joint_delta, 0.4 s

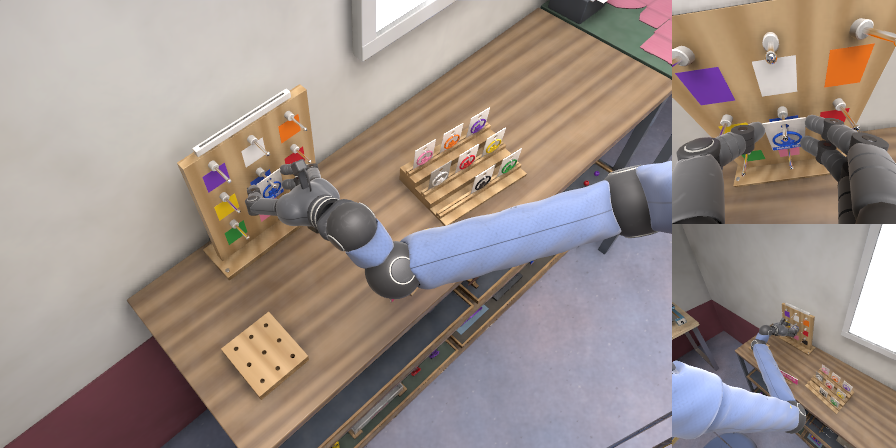R joints 25 23 -57 102 60 -60 113, 872 -125 204, 86 -19 -46, -30 -94 -17, 49, tips 0 -37 177, 15 37 178, -15 34 178. Torso joints 912. Base. Camera 340 300 1069, 37 -41 -83, -79 -61 -5

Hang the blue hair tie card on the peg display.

R499500503499492501506485t500502499i500496499m500500500 B500500500
